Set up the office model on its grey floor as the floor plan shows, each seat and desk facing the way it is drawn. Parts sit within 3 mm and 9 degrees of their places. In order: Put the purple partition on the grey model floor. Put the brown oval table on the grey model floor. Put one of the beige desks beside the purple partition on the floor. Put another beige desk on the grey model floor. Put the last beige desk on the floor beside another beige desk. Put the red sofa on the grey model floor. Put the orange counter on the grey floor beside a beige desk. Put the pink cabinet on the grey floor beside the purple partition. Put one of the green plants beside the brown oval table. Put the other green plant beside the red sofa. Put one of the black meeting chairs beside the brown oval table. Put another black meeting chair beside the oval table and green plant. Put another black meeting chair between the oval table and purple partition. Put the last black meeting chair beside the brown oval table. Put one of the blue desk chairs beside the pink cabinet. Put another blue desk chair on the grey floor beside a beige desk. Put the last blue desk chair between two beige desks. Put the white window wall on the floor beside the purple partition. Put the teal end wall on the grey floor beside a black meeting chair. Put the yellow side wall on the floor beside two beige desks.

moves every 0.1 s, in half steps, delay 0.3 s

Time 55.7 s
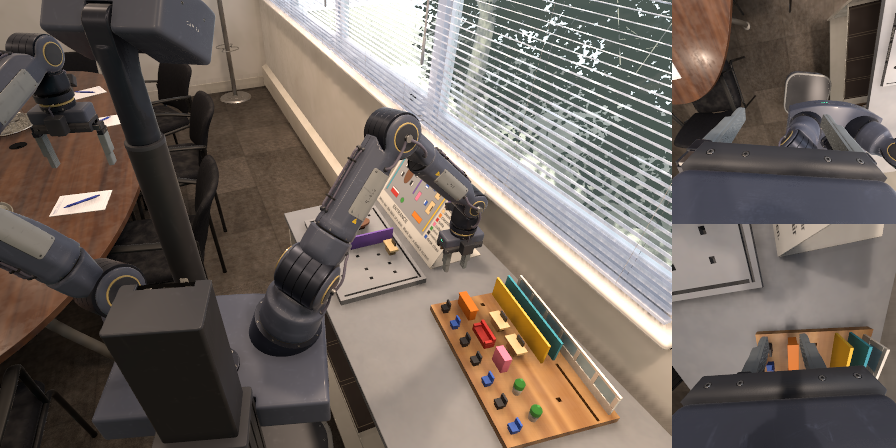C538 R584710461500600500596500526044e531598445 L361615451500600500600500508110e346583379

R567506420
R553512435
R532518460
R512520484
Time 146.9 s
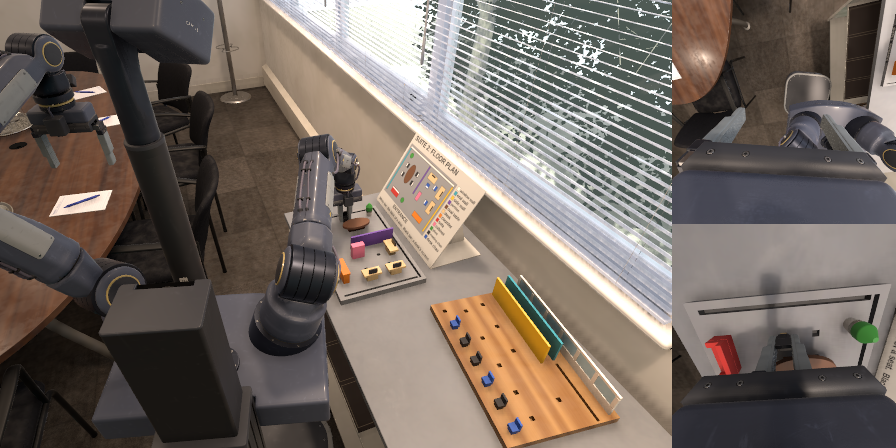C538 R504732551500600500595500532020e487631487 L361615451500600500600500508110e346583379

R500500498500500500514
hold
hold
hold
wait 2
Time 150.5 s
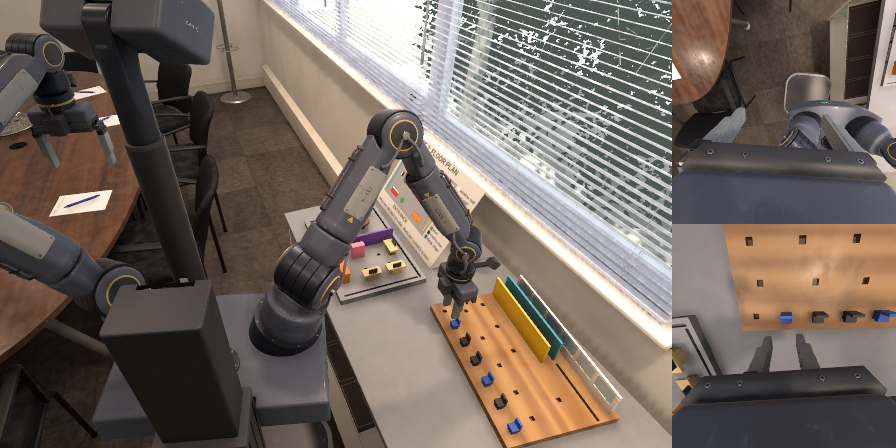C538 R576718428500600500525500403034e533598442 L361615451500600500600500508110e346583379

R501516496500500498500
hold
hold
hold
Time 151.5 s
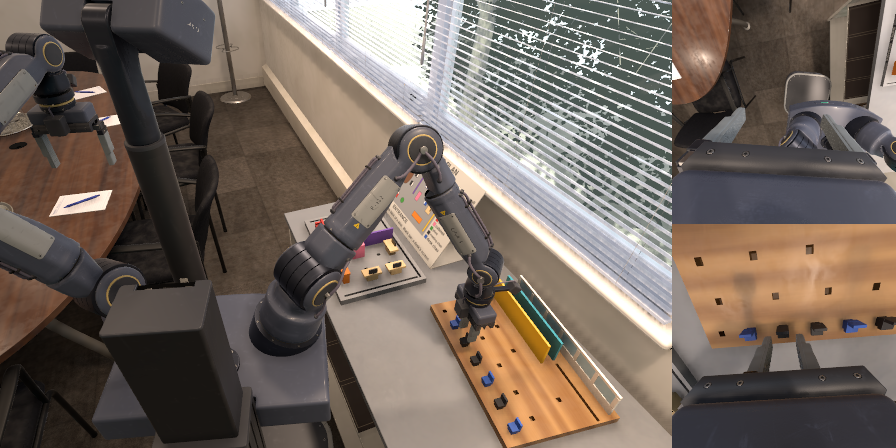C538 R581723419500600500523500403034e538602440 L361615451500600500600500508110e346583379

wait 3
R500512498
R500524498
R498534498
R498538500
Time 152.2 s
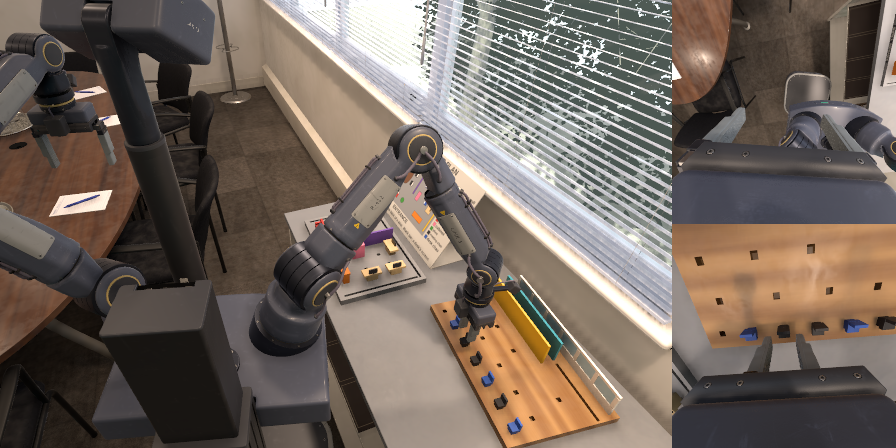C538 R581723420500600500523500403034e539603441 L361615451500600500600500508110e346583379

R498532500
R500522500
R500510498
hold
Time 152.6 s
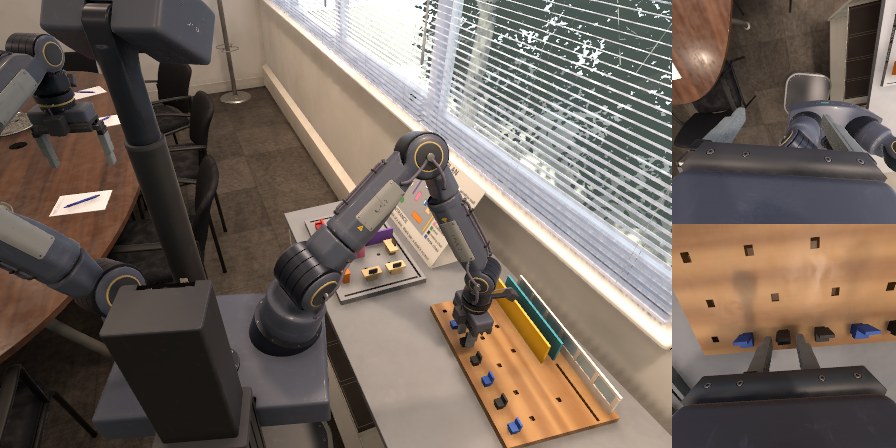C538 R581731420500600500523500403034e543608441 L361615451500600500600500508110e346583379

hold
R498498500500500500466
hold
hold
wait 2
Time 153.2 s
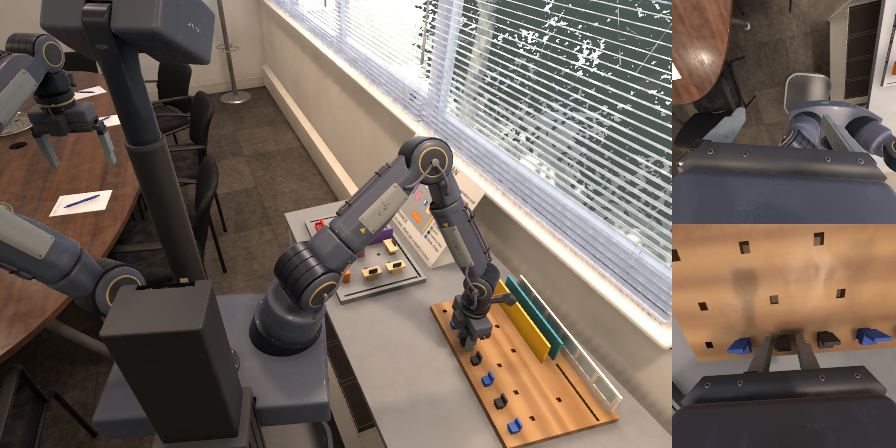C538 R581733420500600500523500403034e544609441 L361615451500600500600500508110e346583379

hold
hold
Re497502508
R498492498
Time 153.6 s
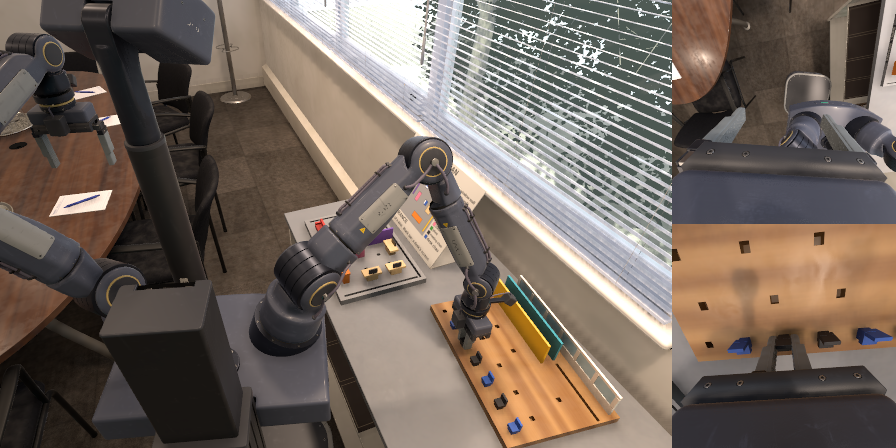C538 R581733420500600500523500403020e544609441 L361615451500600500600500508110e346583379

R498478498
R498462502
R492436513
R484418530
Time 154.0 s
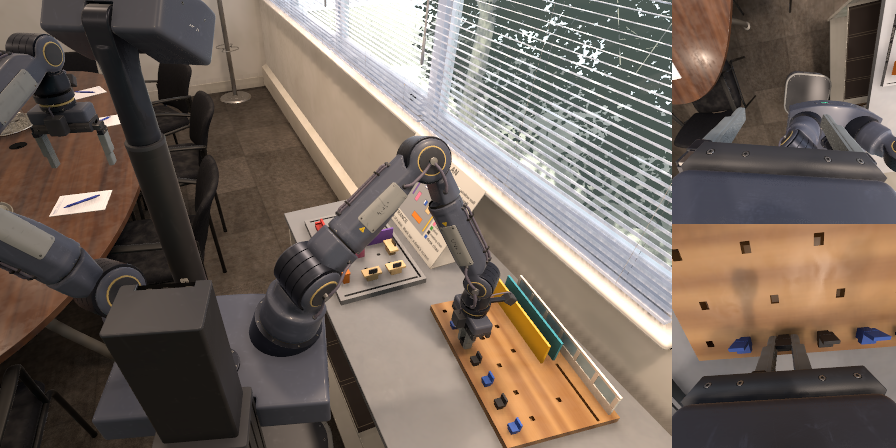C538 R581731419500600500523500403020e543608442 L361615451500600500600500508110e346583379

R467424564500494500500
R453446595500486500500
R447470610500474500500
R444484616500462502500e443482533
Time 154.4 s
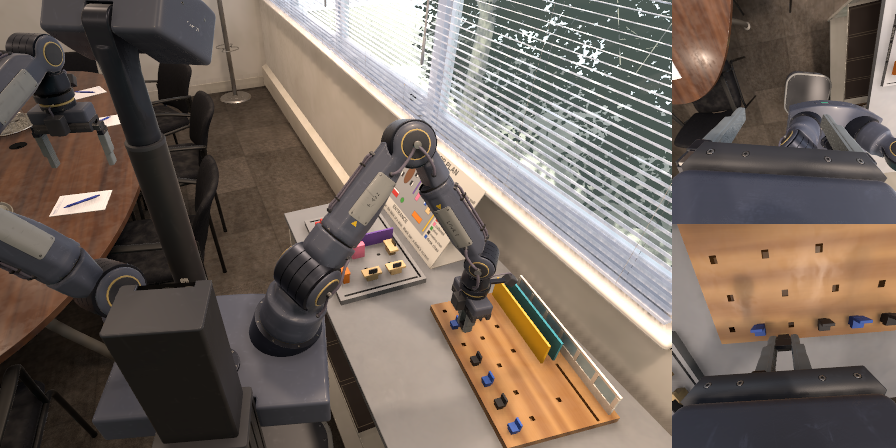C538 R577716427501600500525500403020e531596442 L361615450500600500600500509110e346583379

R444494616500454502500
R442498617500450500500
R444500616500450500500
R444500617502448500500
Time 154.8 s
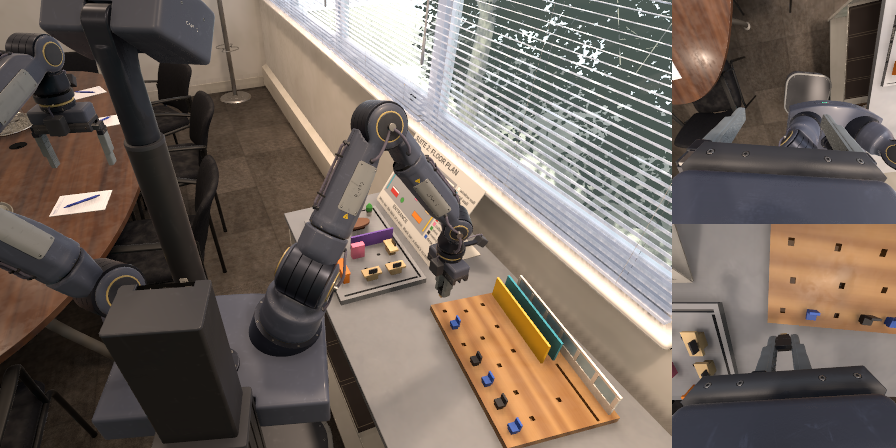C538 R565712452500600500549500413020e518591448 L361615451500600500600500508110e346583379

R444500612502450500500
R442498615502448500500e460514539
R444498614500450500500
R444498616500448500500
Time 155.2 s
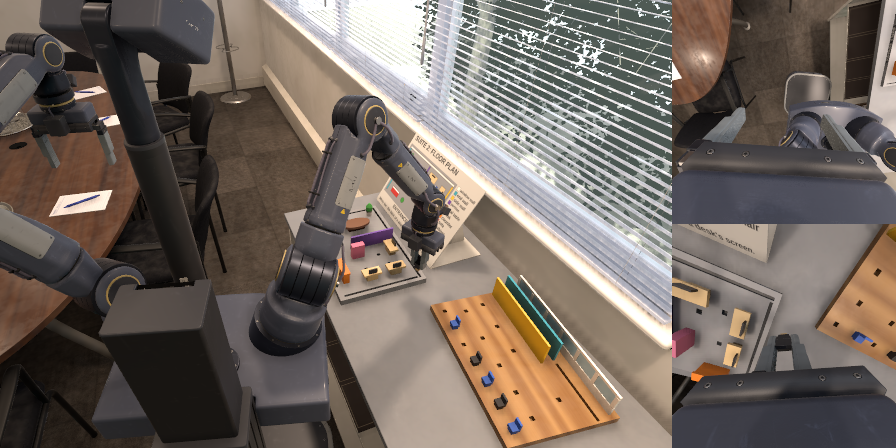C538 R553712478500600500579500438020e509592455 L361615451500600500600500508110e346583379

R444500616502450500500
R444500616502450500500
R444498614502450500500
R446498612502450500500
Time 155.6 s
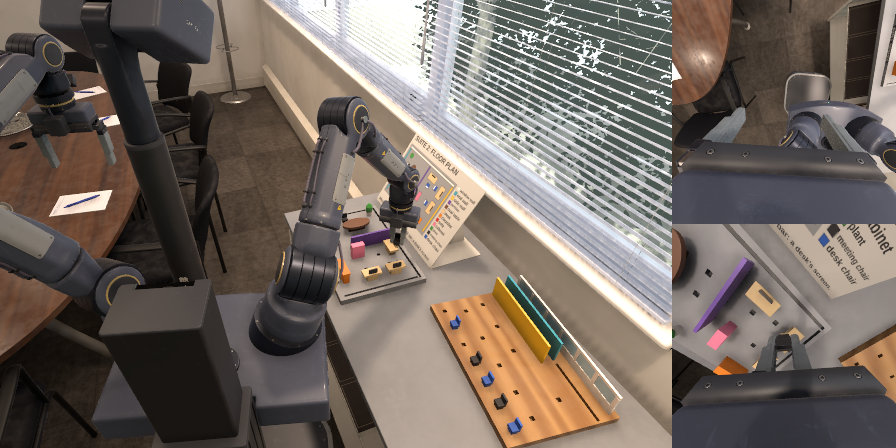C538 R541712503500600500596500472020e502597465 L361615451500600500600500508110e346583379

R446500614502450500500e478552545
R444504616500452500500
R444512612500462500500
R449524606502474500500
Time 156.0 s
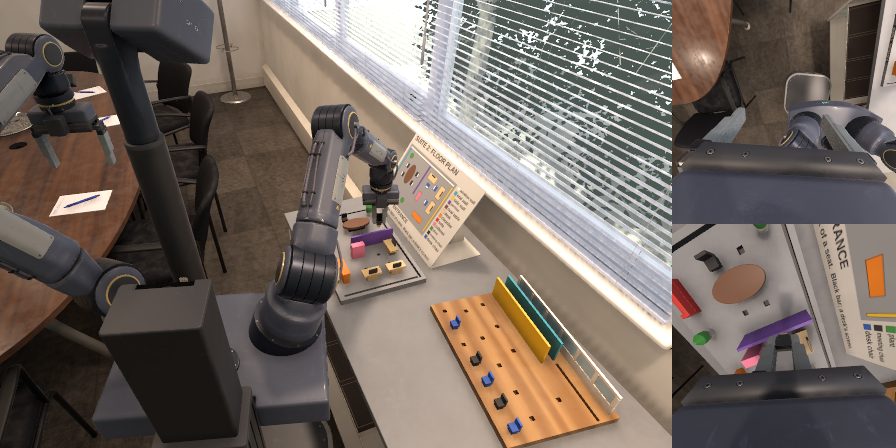C538 R528712529500600500599500511020e497607474 L361615451500600500600500508110e346583379

R460544587502486500500
R472558561
R486554530
R497538508504500501500
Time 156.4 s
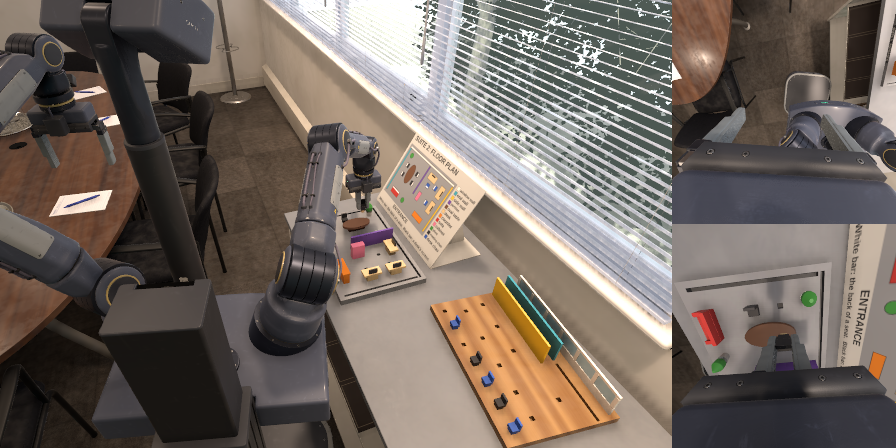C538 R517718551500600499595500532020e494626485 L361615451500600500600500508110e346583379

R500518498
hold
hold
hold
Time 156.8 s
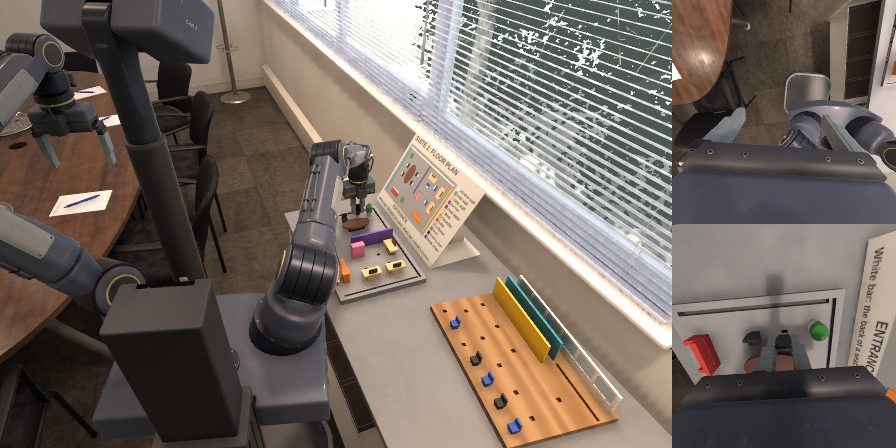C538 R515727555500600501595500532020e494634487 L361615451500600500600500508110e346583379

hold
R502498498
hold
R503498496
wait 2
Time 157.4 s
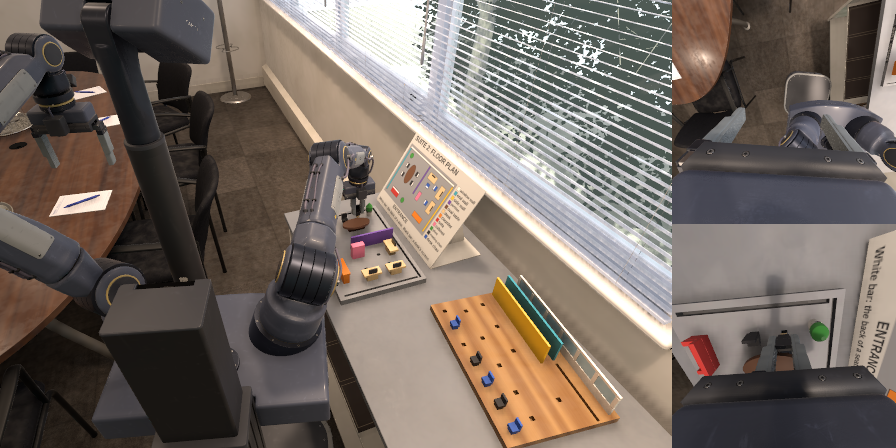C538 R515727555500600501595500532020e494634487 L361615451500600500600500508110e346583379

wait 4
R500504498
R500508498
R500510498
R500508500
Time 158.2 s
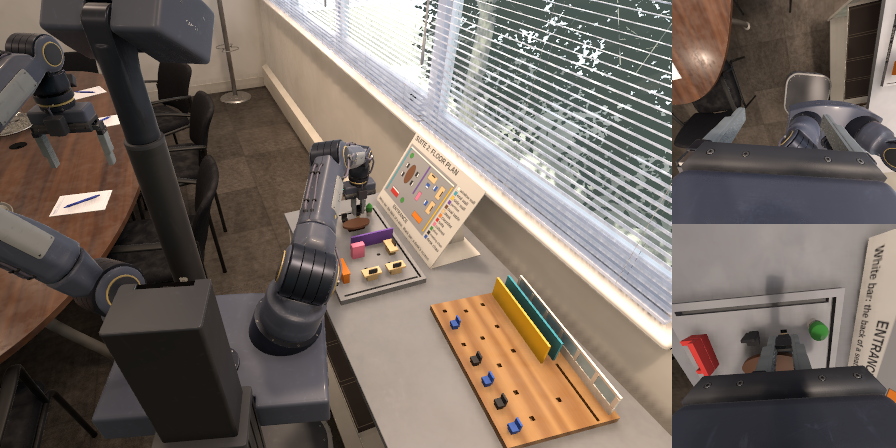C538 R516728555500600501595500532020e494634487 L361615451500600500600500508110e346583379

R498508498
R498512498
R500516498
R500516498
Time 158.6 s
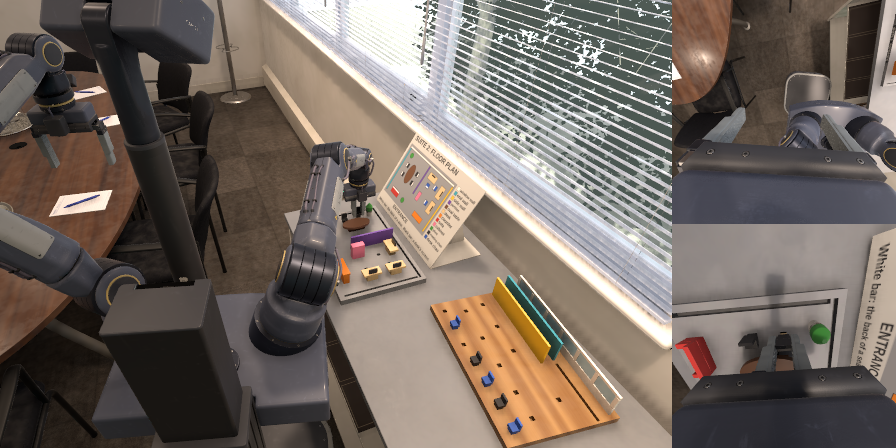C538 R516730555500600501595500532020e494636488 L361615451500600500600500508110e346583379

R500508498
hold
hold
hold
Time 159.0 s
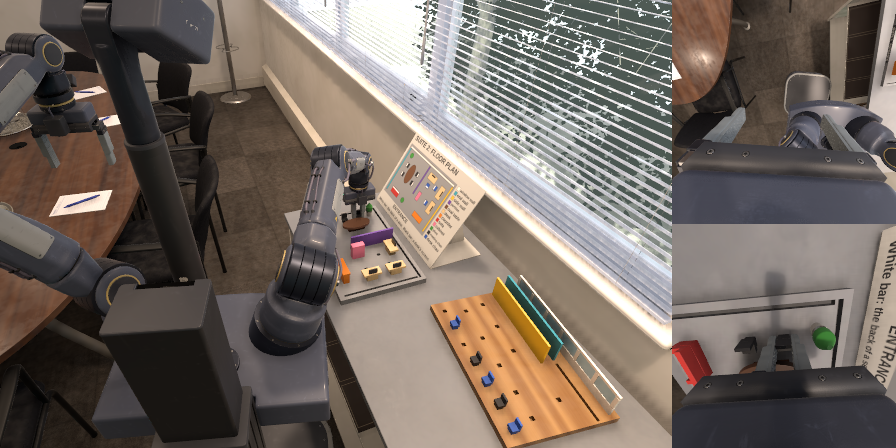C538 R516733555500600501595500532020e495638488 L361615451500600500600500508110e346583379

R500498500500500500514
hold
hold
hold
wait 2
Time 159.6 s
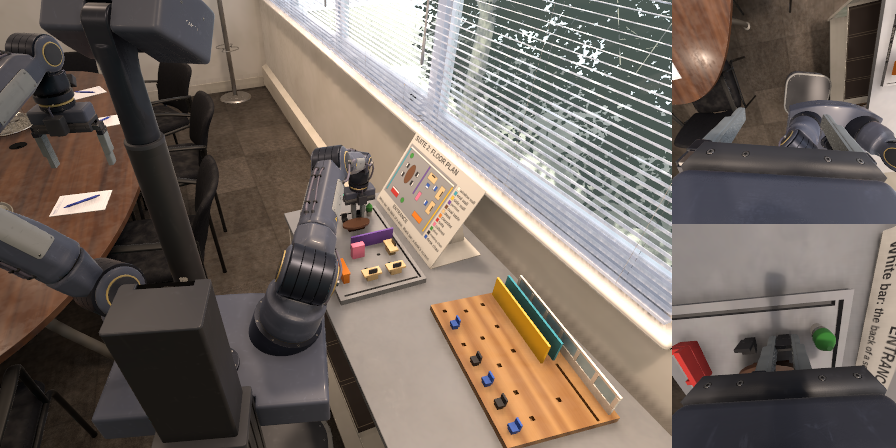C538 R516733555500600501595500532020e495638488 L361615451500600500600500508110e346583379

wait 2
R498482498
R501460496
R506430487
R512418469
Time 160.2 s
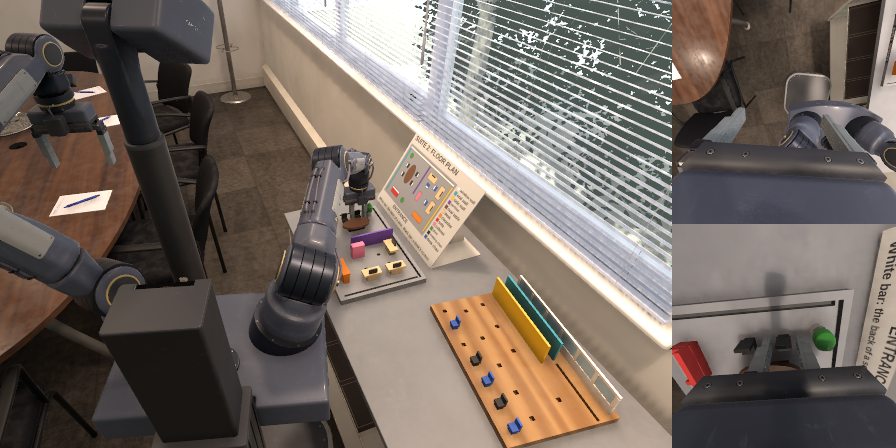C538 R516733555500600501595500532034e495638488 L361615451500600500600500508110e346583379

R529430437500504500500e499410466
R543458405498510500500
R549480390500520500500
R555492380500532500500
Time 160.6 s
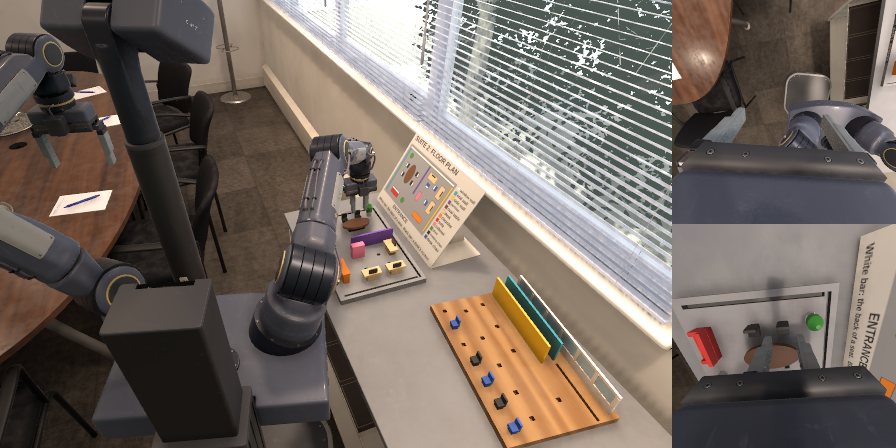C538 R518718551500600501595500532034e494622483 L361615451500600500600500508110e346583379

R552498382498540502500
R552500382498544500500
R552500382498546500500e517458462
R550498384500544500500e519466464
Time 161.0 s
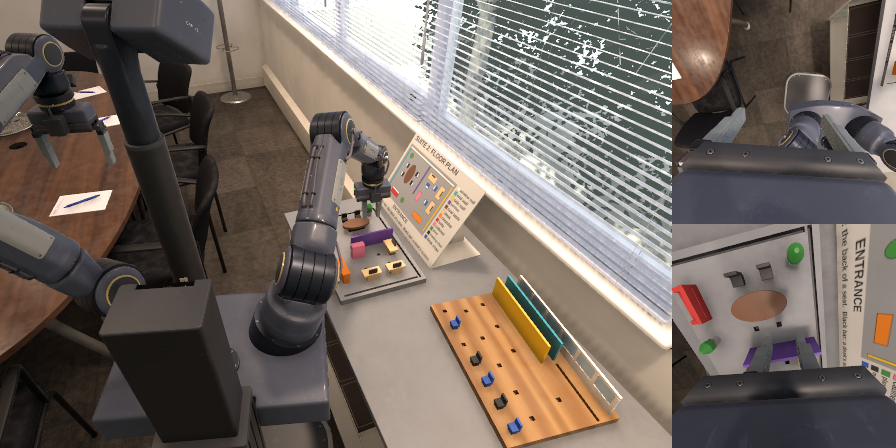C538 R529715527500600501599500514034e499605472 L361615451500600500600500508110e346583379

R552498386500544500500
R552500384498544500500
R552500384498544500500
R552498384500546500500
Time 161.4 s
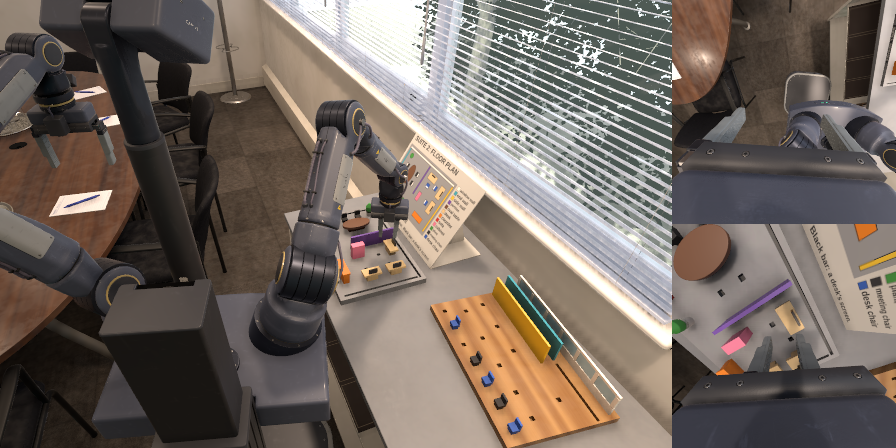C538 R540715501500600501598500480034e504597463 L361615451500600500600500508110e346583379

R552498384500546500500
R552498382498544500500
R552500386498544500500
R552500384500544500500e539500469
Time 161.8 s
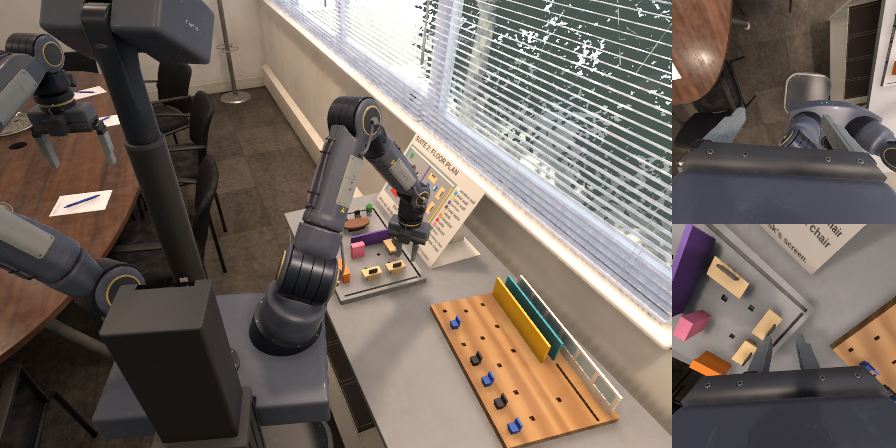C538 R552715476500600501585500447034e512592454 L361615451500600500600500508110e346583379

R552498384500544500500
R552498384500546500500
R552498382500546500500
R552500384500542500500
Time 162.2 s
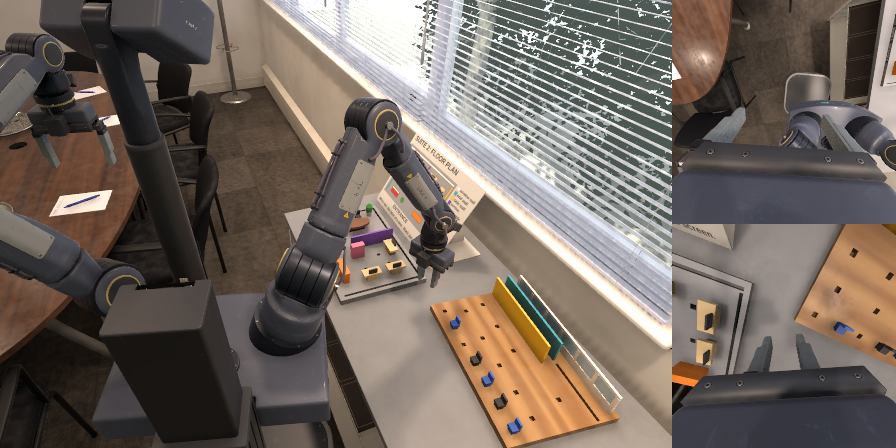C538 R563715451500600500563500422034e521591446 L361615451500600500600500508110e346583379

R552500384500536500500
R552504386498530500500
R543516403498516500500
R535530418500508500500e555544483
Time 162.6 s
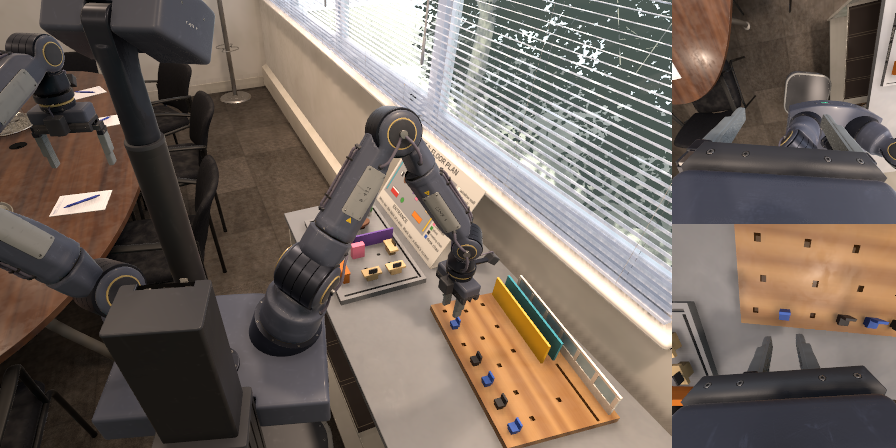C538 R575715426500600500534500406034e531595439 L361615451500600500600500508110e346583379

R518534454
R506530483
R500516498
hold
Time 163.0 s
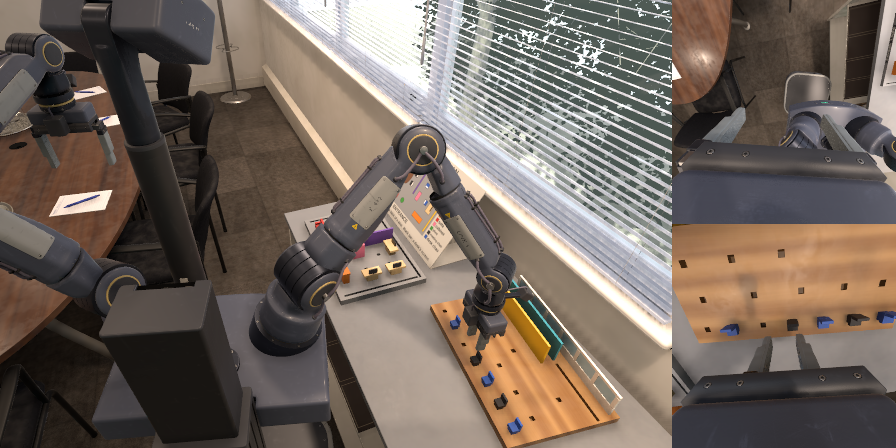C538 R584720406500600500523500403034e542603435 L361615450500600500600500509110e346583379

hold
hold
hold
hold
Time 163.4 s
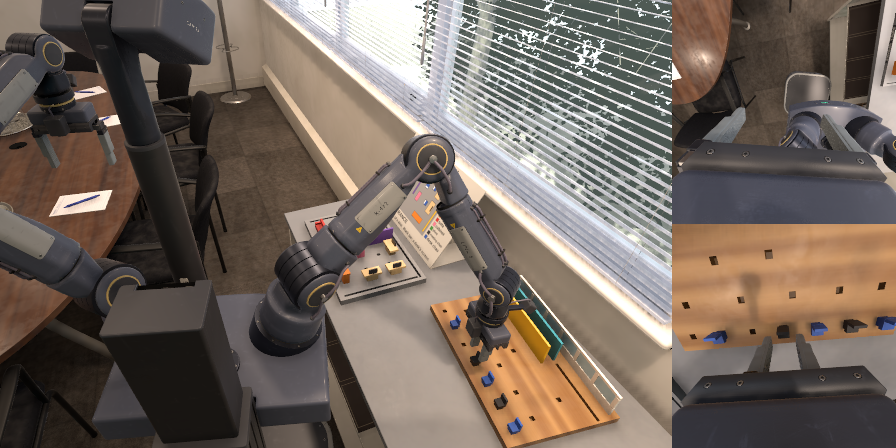C538 R584723405500600500523500403034e544604435 L361615451500600500600500508110e346583379

hold
R498500500
hold
hold
R498498500
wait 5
R498512498
R498526498
R500536498
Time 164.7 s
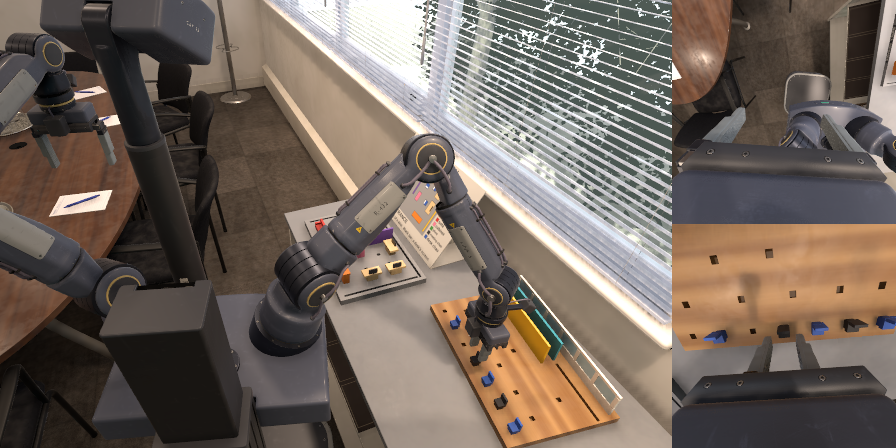C538 R584723405500600500523500403034e543604435 L361615451500600500600500508110e346583379

R500538500
R498532500
R498522500
hold
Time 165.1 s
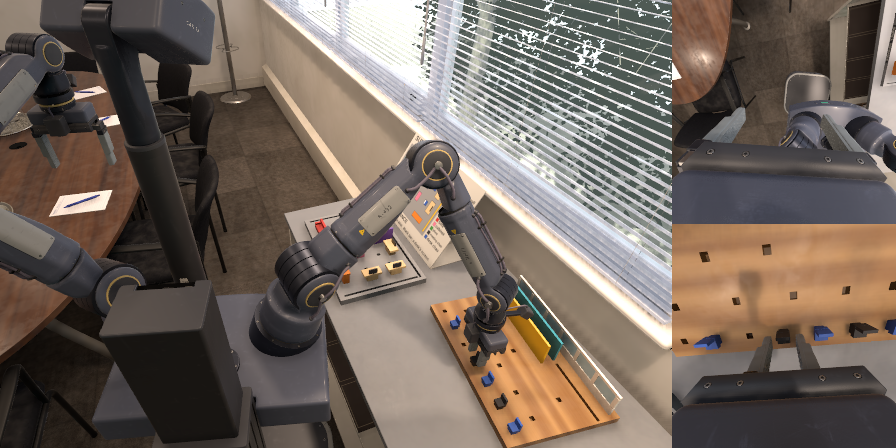C538 R584730405500600500523500403034e547609435 L361615451500600500600500508110e346583379

hold
hold
R498498500500500500467
hold
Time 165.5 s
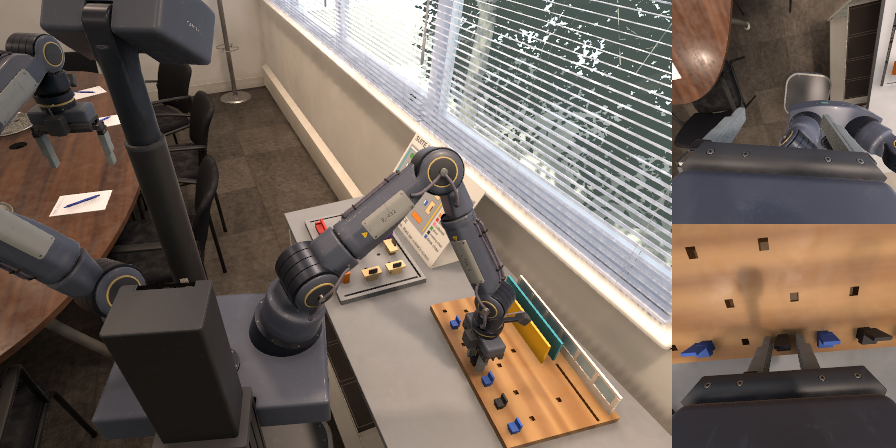C538 R584733405500600500523500403034e549611434 L361615451500600500600500508110e346583379

hold
hold
hold
hold
hold
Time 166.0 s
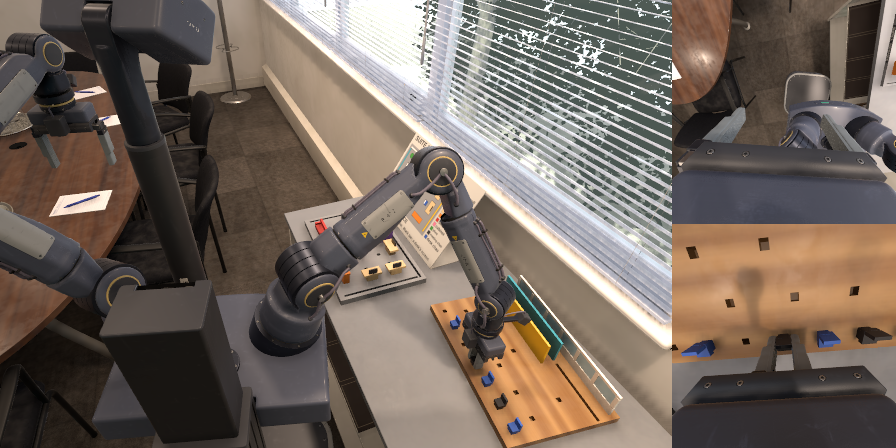C538 R584733405500600500523500403020e549611435 L361615451500600500600500508110e346583379

R500498500
R500488500
R498472500
R498448502
R495420505
R480414530
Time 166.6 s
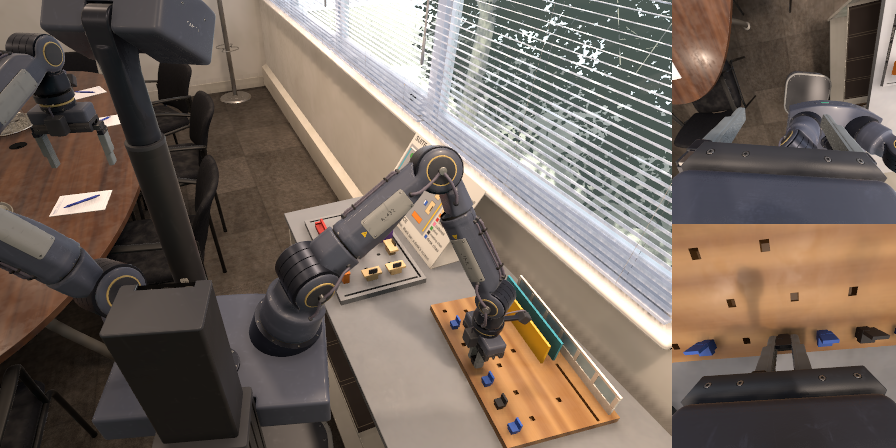C538 R584731406500600500523500403020e547609435 L361615451500600500600500508110e346583379

R459430565500504500500
R443460591500514500500e427454532
R437482607500526500500
R435496608500536502500
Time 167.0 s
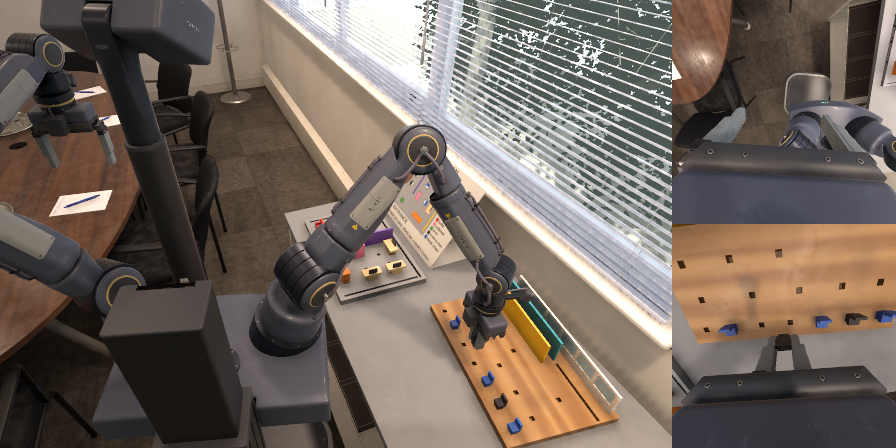C538 R580715413500600500522500402020e535596436 L361615450500600500600500509110e346583379

R435500610500542502500
R435500610500546500500
R435498608500548500500
R435498608502548500500e419510564
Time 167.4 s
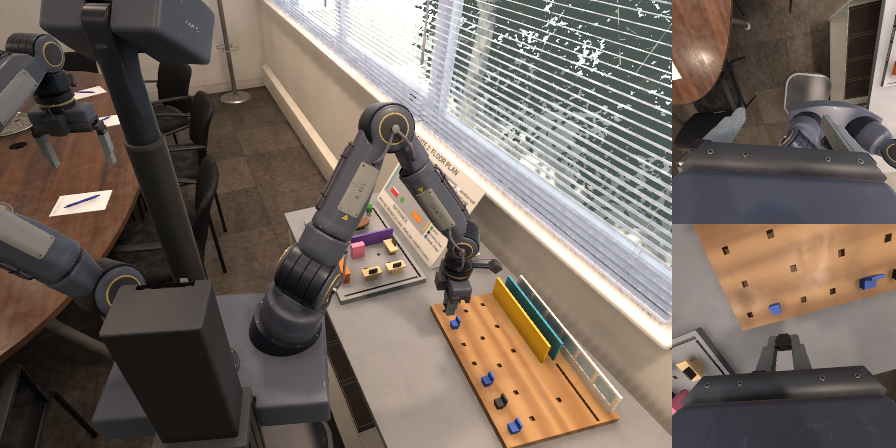C538 R566712436500600500497500400020e520591446 L361615451500600500600500508110e346583379

R435500610502548500500e413518563
R435500610500548500500e409522558
R435498606500546500500e410526550
R435498610502548500500e409532546
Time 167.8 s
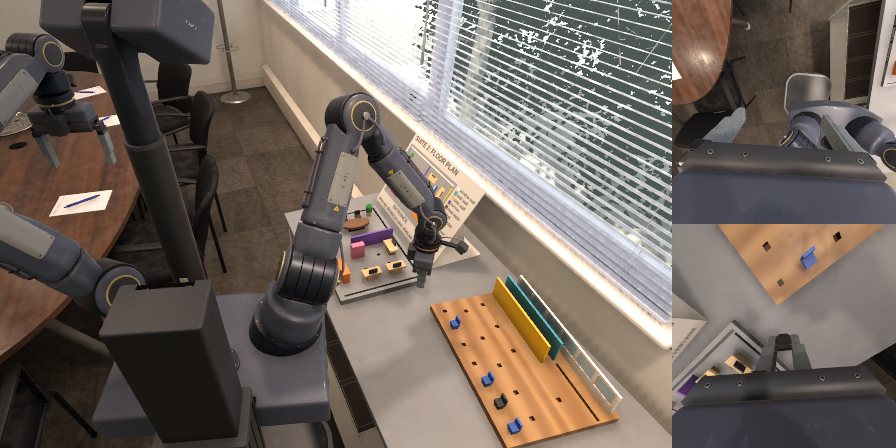C538 R552712460500600500462500408020e502593459 L361615451500600500600500508110e346583379

R435500608502548500500
R435500606502548500500
R435500608502548500500
R437498607502546500500
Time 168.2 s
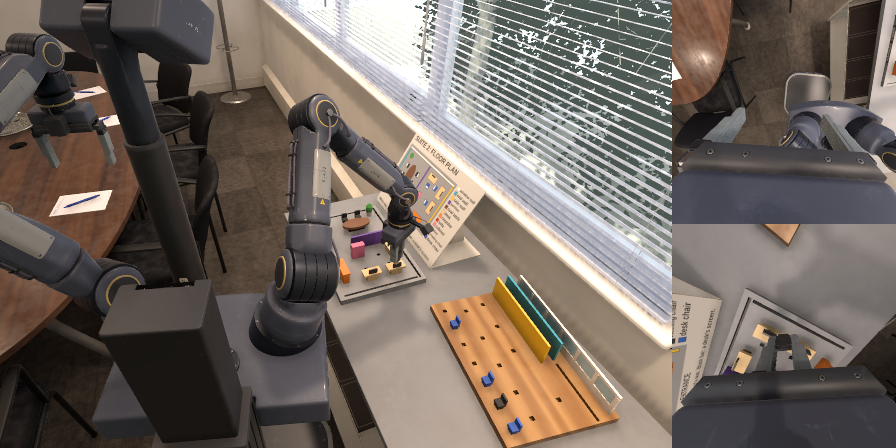C538 R539712481500600499435500424020e487598468 L361615451500600500600500508110e346583379

R437498607500546500500
R437504605500540500500e448558525
R439514605502528500500e462562527
R450534586502516500500
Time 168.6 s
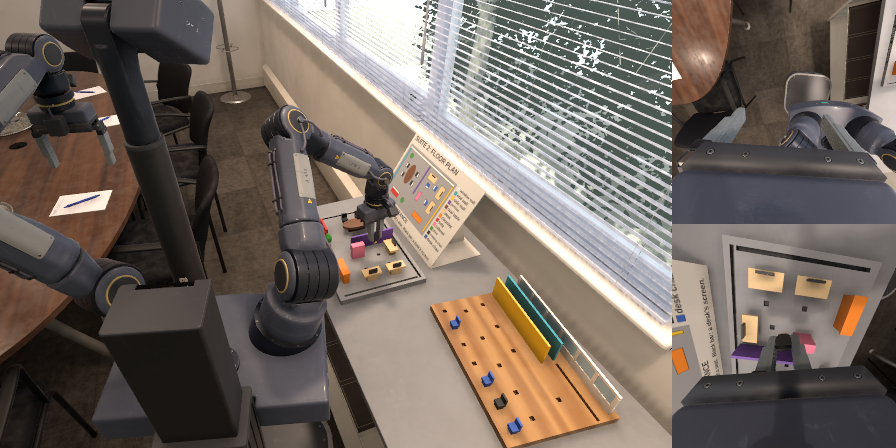C538 R525712505500600499413500451020e470607474 L361615451500600500600500508110e346583379

R466558556
R484564530
R497550510
R500530500
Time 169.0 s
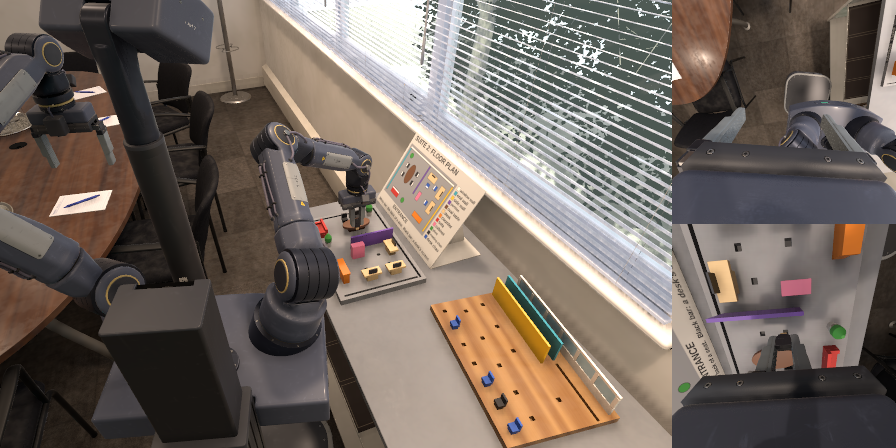C538 R512720527500600499405500467020e461623481 L361615451500600500600500508110e346583379

R502510498
hold
hold
hold
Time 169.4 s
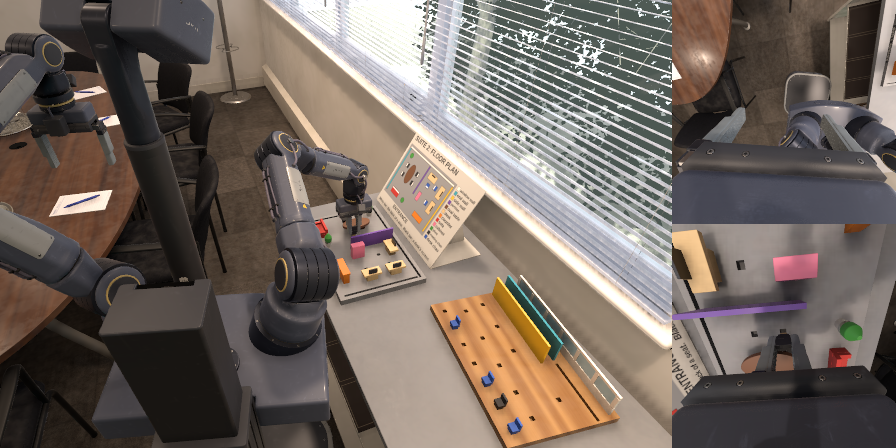C538 R511727528500600500405500467020e462628483 L361615451500600500600500508110e346583379

hold
hold
R503498496
hold
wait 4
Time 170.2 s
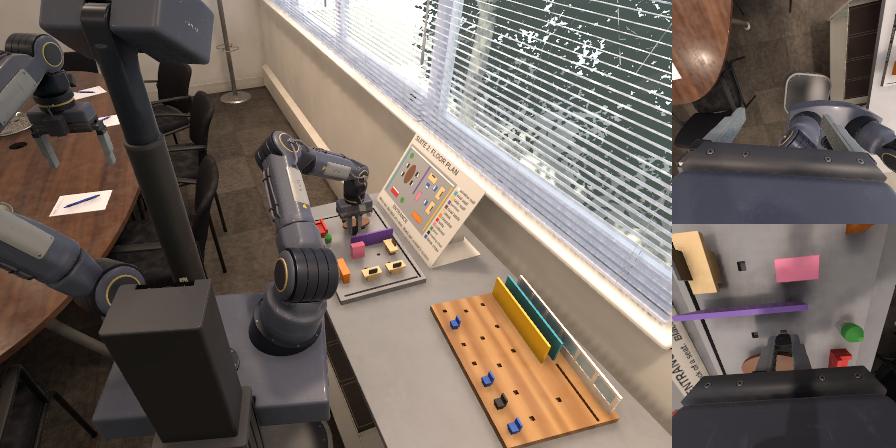C538 R512727528500600500405500467020e462628483 L361615451500600500600500508110e346583379

hold
R500504500
R500510500
R500510500
R500508500
R500508500
R502512498
R502516498
